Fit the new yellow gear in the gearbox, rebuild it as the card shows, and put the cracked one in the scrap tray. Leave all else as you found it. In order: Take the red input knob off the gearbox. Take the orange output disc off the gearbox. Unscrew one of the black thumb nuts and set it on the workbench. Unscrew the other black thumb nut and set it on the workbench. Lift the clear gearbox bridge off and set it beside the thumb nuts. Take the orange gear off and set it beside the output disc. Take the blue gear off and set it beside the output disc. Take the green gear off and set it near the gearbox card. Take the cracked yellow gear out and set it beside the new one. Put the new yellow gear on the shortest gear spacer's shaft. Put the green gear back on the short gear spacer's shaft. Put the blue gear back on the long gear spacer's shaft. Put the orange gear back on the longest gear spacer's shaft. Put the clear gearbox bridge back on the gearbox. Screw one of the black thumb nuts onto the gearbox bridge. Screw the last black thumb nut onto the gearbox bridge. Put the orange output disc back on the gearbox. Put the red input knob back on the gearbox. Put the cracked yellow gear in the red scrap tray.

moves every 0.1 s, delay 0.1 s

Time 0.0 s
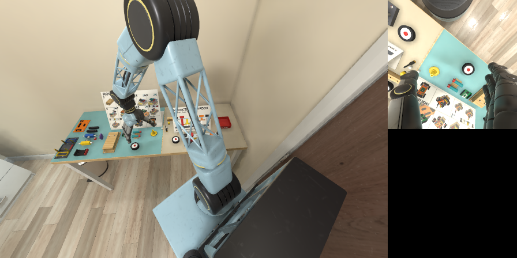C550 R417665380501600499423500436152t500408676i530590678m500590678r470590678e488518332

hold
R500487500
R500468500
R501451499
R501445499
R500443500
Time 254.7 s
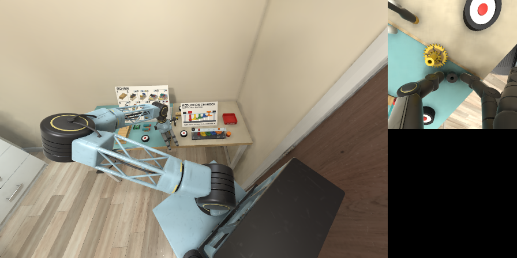C550 R450705400501600500555500416036t500469676i530625657m500528678r470624657e411580306

R501501500
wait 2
R500500499t500503500m500497500
R498499499t500505500m500495500
R498499499
Rt500505500m500495500
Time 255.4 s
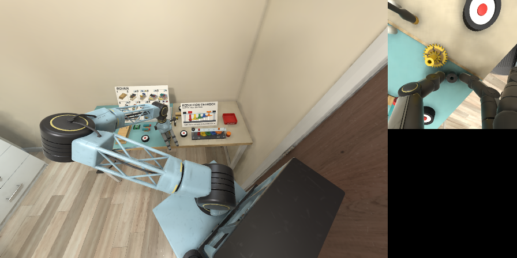C550 R450704399501600500555500416029t500473676i530625657m500524678r470624657e411580305

Rt500505500m500495500
Rt500505500m500495500
Rt500500501m500499500
Rt500505498i500498501m500490496r500498502
Rt500512495i500495505m500481492r500495504
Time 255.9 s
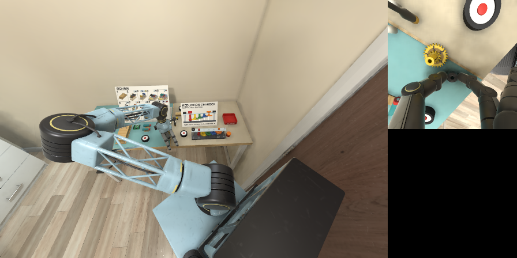C550 R450704399501600500555499416022t500476676i530624658m500521678r470624657e411580305

Rt500517493i500493506m500474489r500493506
Ri500492506m500476490r500492506
R500499500t500516494i500492506m500475490r500492506
R500494500i500492506r500492506e500500497
R502488500i500492505r500492505
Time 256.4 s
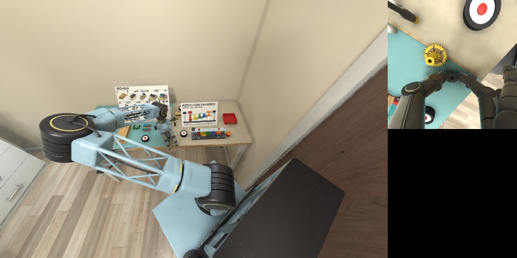C550 R450703399501600500555500416019t500477675i530613666m500520677r470613666e411580304

R508482500i500492505r500492505
R516478501i500492505r500492505
R528475502i500492505m500475489r500492505
R539474503i500492504r500492504
R547472503i500495502r500492504e513481515
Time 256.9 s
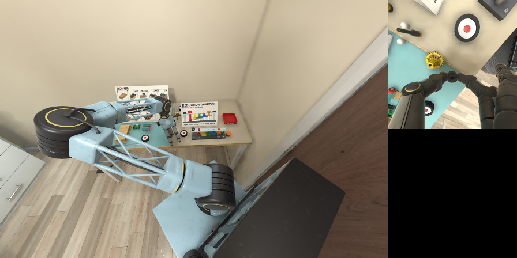C550 R461691400501600500555500416019t500477675i530600674m500520677r470601673e415571307

R550472503e514482517
R550473503i500496501r500496502e515482519
R550475503e516482520
R550477503e517484522
R550480504e518485524
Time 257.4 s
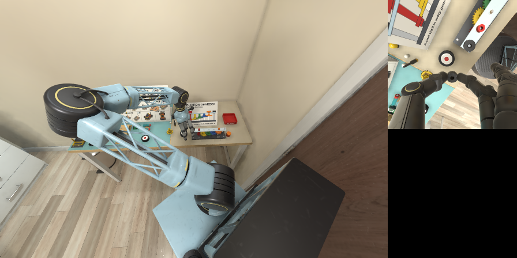C550 R488677402500600500555500416019t500477675i530594676m500520677r470595676e424560317

R551485504e519488528
R550490503e519490529
R550494503e520493531
R550497503e521495533
R550501504e523497536
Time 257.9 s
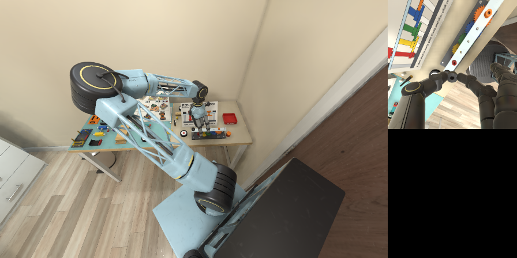C550 R515672404500600500555500416019t500477675i530594676m500520677r470595676e436555334

R550504504e525498537
R550506504e526500537
R550507503e528501537
R550508503501500499500e530503537
R550509503e531504536
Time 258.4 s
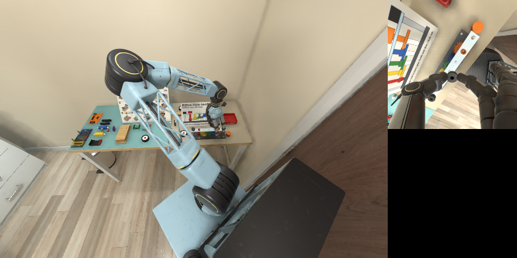C550 R542676406501600500555500416019t500477675i530594676m500520677r470595676e451555354

R548509503e532505534
R543509503e531506531
R532509502e524506523
R521508501e515506516
R510504500
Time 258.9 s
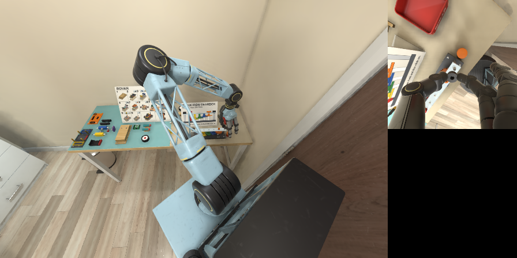C550 R561681407501600500555500416019t500477675i530594676m500520677r470595676e465558369

R503501500
hold
hold
hold
R501500500
R502500501
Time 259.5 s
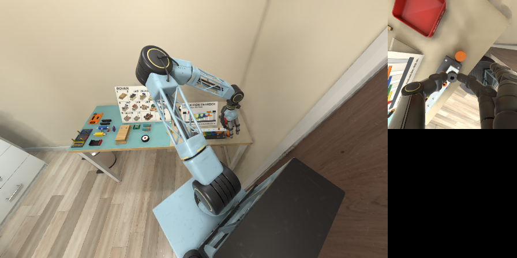C550 R562681407501600500555499416019t500477675i530594676m500520677r470595676e466558370

R502500501
hold
hold
R499502500
R500504500
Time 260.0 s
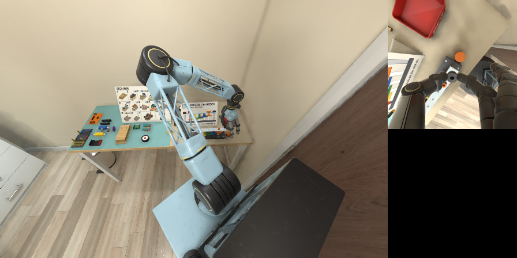C550 R563681407501600500555499416019t500477675i530594676m500520677r470595676e466558370

R501504500
R501504500
R500505500
hold
hold
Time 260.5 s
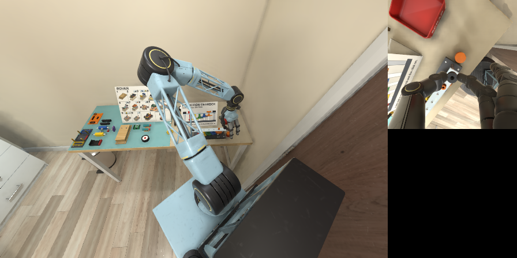C550 R563684407501600500555499416019t500477675i530594676m500520677r470595676e466559371

hold
R500500500500518500500
R500500500500536500500
R500500500501543500500e488521506
R500500500501543501500
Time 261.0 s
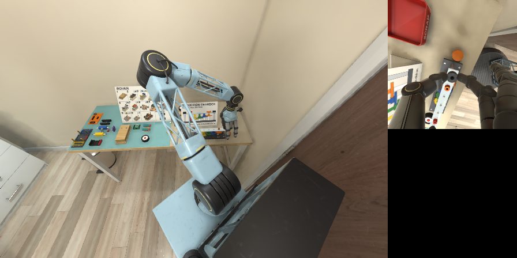C550 R563684407501600500516500401019t500477675i530594676m500520677r470595676e463565373

R500500501500542501500
R500500501500542500500e490520506
R499500501500543500500
R499499501501543500500
R500500501501542500500e492518504
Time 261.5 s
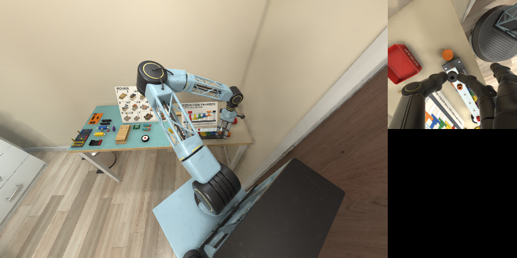C550 R562684407501600500441501420019t500478675i530594676m500520677r470595676e457574375

R499500502500542500500
R499499502500533500500
R500497502501516500500
R500496502501504500500
hold
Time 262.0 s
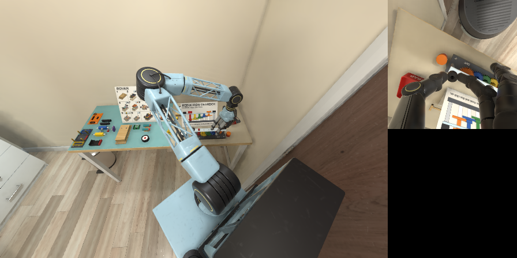C550 R562683407501600500411501455019t500478675i530594676m500520678r470595676e455580377

hold
R500498501500496500500t500508497m500487495
R500499500500493500500t500499500m500499500e500500500
R500499500500493500500m500501500
R500499500500490500500
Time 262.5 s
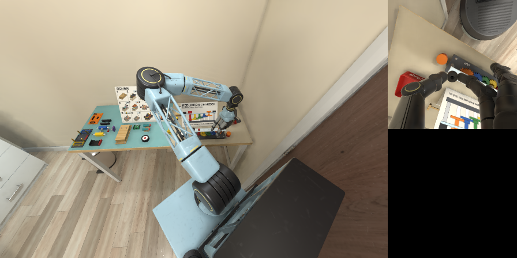C550 R562684407501600500414501449023t500476676i530594676m500522678r470595676e455580377

R501500500500478500500t500499500m500500499
R501500500500465500500i500502499m500501500r500502499
R500500499500459500500t500495500i500506498m500505500r500506497e507485496
R500499499500457500500t500493500i500517491m500507500r500516491
R500500500500457499500t500495500i500520489m500505500r500520488
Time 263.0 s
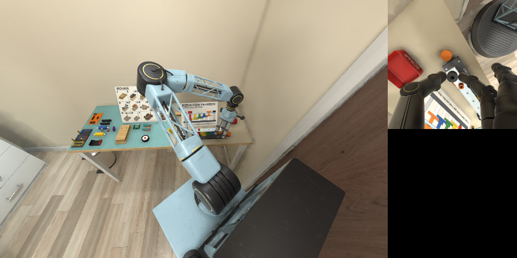C550 R563683406501600500459500409031t500472676i530601673m500526678r470601673e459572375

R500500500500458500500i500519488r500519487e509482495
R500500500500466500500i500514490r500514490
R500499500500482500500i500508493
Ri500505496r500505496
Ri500503497r500503498
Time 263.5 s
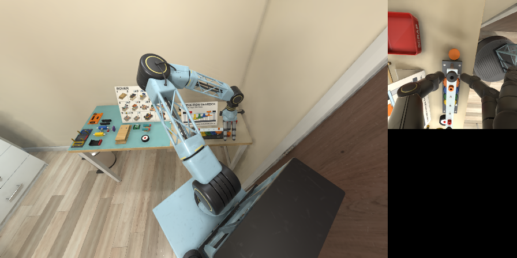C550 R562683407501600500506500400036t500469676i530621660m500529678r470622659e462566373

Ri500505496
hold
Ri500503497
R496500498
R486500495
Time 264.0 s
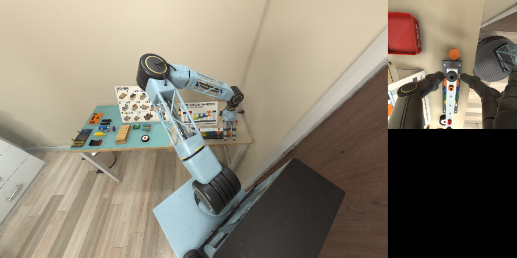C550 R562683406501600500506500400036t500469676i530625657m500529678r470625657e461566373

R487500493
R502500496
R518501497
R524501491500500500500e516501512
R521500481e513499508
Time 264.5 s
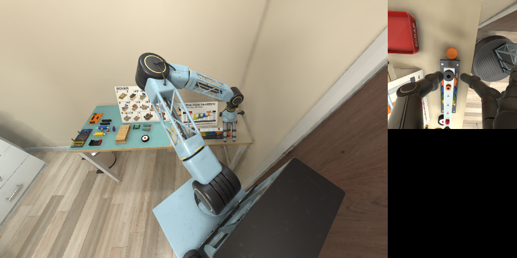C550 R564683403501600500506500400040t500465677i530625656m500529678r470625657e463565373

R512500471t500505499e508494501
R499501468t500508499e499492493
R485501472t500509498e488492487
R478500485t500504499e481496484
R476500501t500501500e479501485
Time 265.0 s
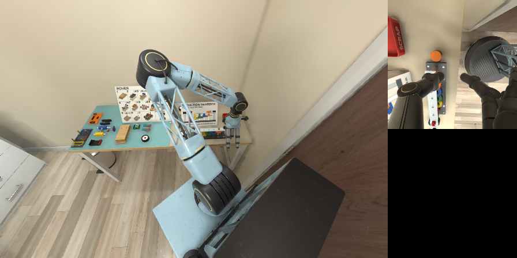C550 R563684391501600501505501400035t500471675i530625656m500529678r470625657e461561370

R481500515t500499500e484505492
R489500527e493508501
R501500530e503509509
R514500527e513508515
R524500516t500493502e520505518
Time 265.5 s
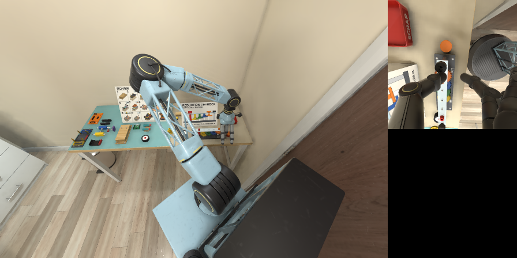C550 R559683403501600500506500400034t500472675i530625656m500529678r470625657e459565370

R529501498t500495502e522501516
R523501482e518496509
R513500471t500503500e510493501
R500500468t500507499
R485501472t500510498
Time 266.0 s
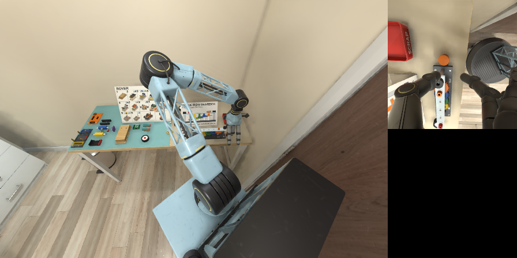C550 R567684395501600500505500400042t500464677i530625656m500529678r470625657e465563373

R477500485t500507498
R476500500t500503499
R481500515
R490501526e492510502
R502501529e502512511
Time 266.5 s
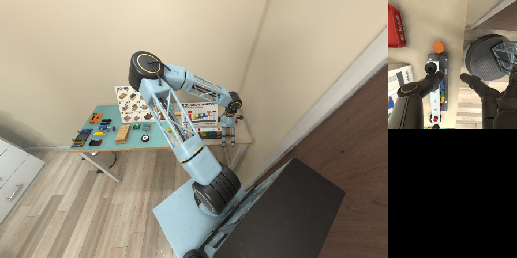C550 R557684397501600500505500400033t500472675i530625656m500529678r470625657e457563368

R514500526t500497501e513509516
R524500516t500494502
R530500499t500497501
R524500483
R513500471
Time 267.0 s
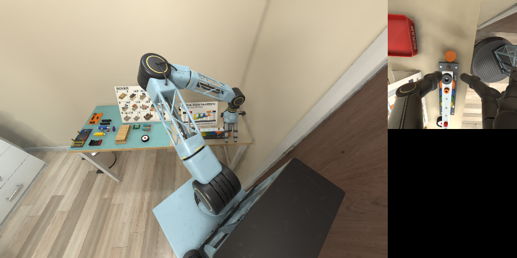C550 R566684401501600500506500400043t500463677i530625656m500529678r470625657e465565374

R500500467t500507498e499492494
R485501471t500509498e487494487
R477500485t500506499e481496483
R477500501t500502500e480500485
R481500515e484505492
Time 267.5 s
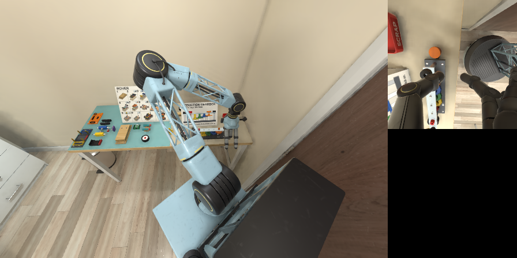C550 R560684392501600501505501400036t500470676i530625656m500529678r470625657e459562368

R489501526e493508501
R502500529e504509509
R515500526t500498500e513508515
R524500515e519505518
R529500498t500499500e522500516
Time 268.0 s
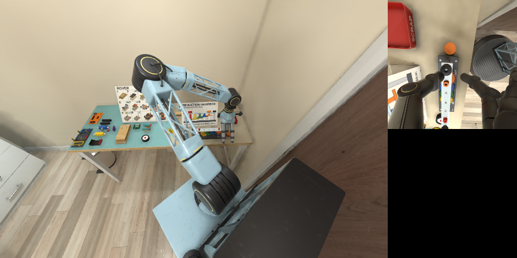C550 R562684404501600500506499400039t500467676i530625656m500529678r470625657e461566372

R523500483e518495509
R513500471t500504499e510492501
R500500467t500508499e499491493
R486501470t500510498e489492486
R478500484e481495483
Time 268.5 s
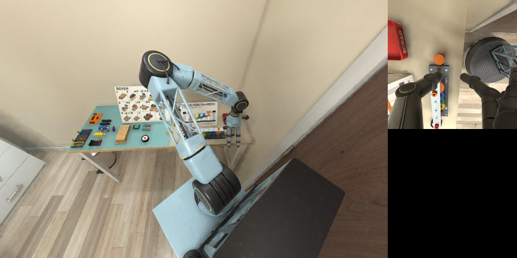C550 R565684392501600501505501400037t500468676i530625656m500529678r470625657e463562372

R476500501t500502500e479500485
R480500516t500499500e484505492
R490501526e493508501
R502500529e504509509
R515500526t500496501e513508515
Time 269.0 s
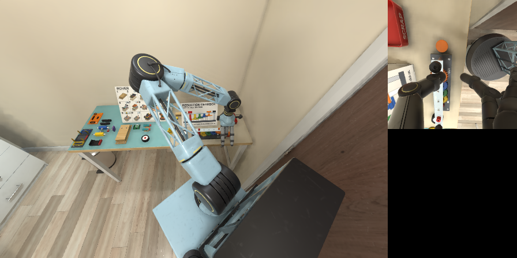C550 R558684400501600500506500400032t500473674i530625656m500529678r470625657e458565369

R524500515t500495502
R529500498t500498501
R523500483
R512500471t500504499
R500501467t500507499
